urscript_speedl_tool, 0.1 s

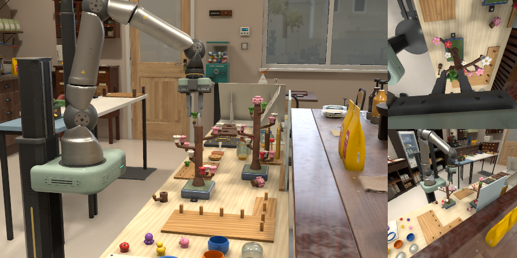R 4 249 1536, 0 97 -24, 98 -5 -20, 26. Camera 526, 0 19 98, 100 0 0

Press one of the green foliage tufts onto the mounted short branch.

speedl(in_tool([0.012, -0.007, 0.045, 0.00, 0.00, 0.00]), a=5)
rq_move(255)
